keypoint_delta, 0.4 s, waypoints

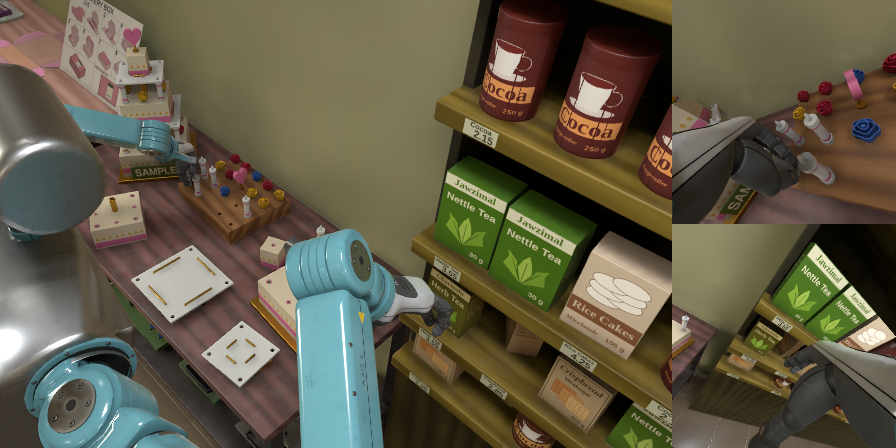R 95 610 440, 0 100 0, 90 0 44, 96, tips 15 -12 123, 21 106 124, 4 106 125. L -353 943 1165, 0 100 0, -13 0 -99, 4, tips 15 -36 124, 24 -55 126, 6 -57 125. Base. Camera 1007, 2 68 73, 100 -3 0

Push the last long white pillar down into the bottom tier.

L508400488501501504502500495t501490497i498506498m500505498 B500500500
